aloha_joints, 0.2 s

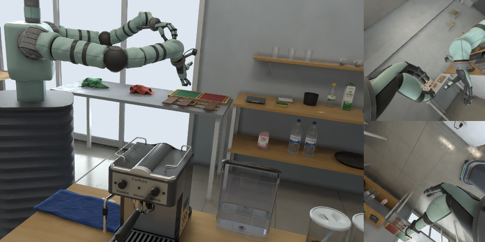R joints 72 44 -53 65 -108 65 -35, 675 -136 414, 68 72 -15, -10 -11 -99, 81, tips 13 -11 103, 20 88 105, 5 89 105. L joints 78 33 -39 77 89 -50 12, 602 -33 561, 37 -49 -79, -47 63 -61, 27, tips 13 -19 104, 20 -59 105, 6 -59 106. Torso joints 438. Base. Camera 163 -1579 662, 31 90 -30, 95 -30 8
[1.357, 0.576, -0.687, 1.343, 1.554, -0.871, 0.215, 0.34, 0.013, -0.019, 0.104, 0.020, -0.059, 0.105, 0.006, -0.059, 0.106, 1.260, 0.777, -0.934, 1.139, -1.882, 1.141, -0.616, 1.00, 0.013, -0.011, 0.103, 0.020, 0.088, 0.105, 0.005, 0.089, 0.105, 0.438, 0.000, 0.000, 0.000]

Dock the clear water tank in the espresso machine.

[1.358, 0.571, -0.687, 1.333, 1.558, -0.870, 0.207, 0.34, 0.013, -0.019, 0.104, 0.020, -0.059, 0.105, 0.006, -0.059, 0.106, 1.262, 0.771, -0.934, 1.127, -1.879, 1.142, -0.624, 1.00, 0.013, -0.011, 0.103, 0.020, 0.089, 0.104, 0.005, 0.089, 0.105, 0.438, 0.046, 0.002, -0.040]
